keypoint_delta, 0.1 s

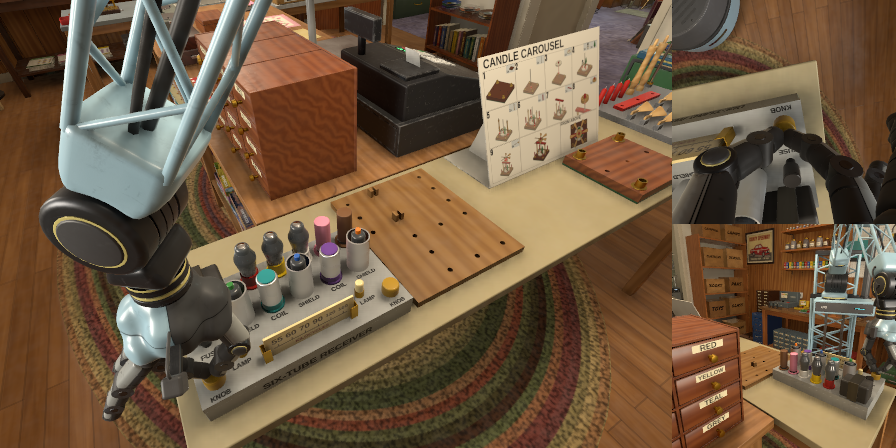R -188 465 229, -2 100 0, -97 -2 -25, 0, tips 0 -11 176, 30 113 166, 0 7 178, -30 112 167. Camera 560, -2 68 73, 100 3 0

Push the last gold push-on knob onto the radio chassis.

R499499499499500500499500500t500501499i500504497m500499498r500507495
